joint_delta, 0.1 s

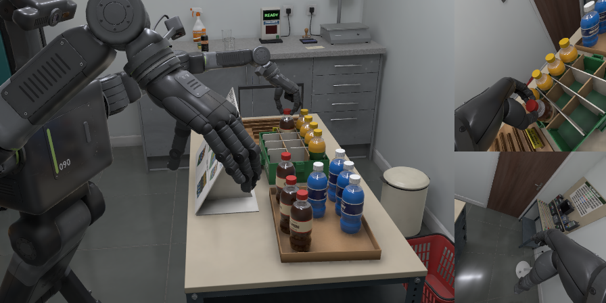R joints 114 40 -73 75 -102 95 -146, 552 -248 459, 0 0 -100, 100 0 0, 96, tips 15 -12 123, 21 106 124, 4 106 125, -13 107 122, -28 104 102. L joints 106 87 -107 51 111 -57 -33, 385 750 173, 1 -1 -100, -99 -16 -1, 21, tips 15 -29 124, 24 -65 125, 6 -64 125, -10 -43 56, -22 -41 51. Torso joints 365. Base. Camera 782 -719 731, -36 83 -43, 92 38 -4

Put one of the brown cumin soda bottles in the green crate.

R500500500500500500500500 L491502497504509511498485t501489497i499506498m500505498r500500500l500500500 B500500500
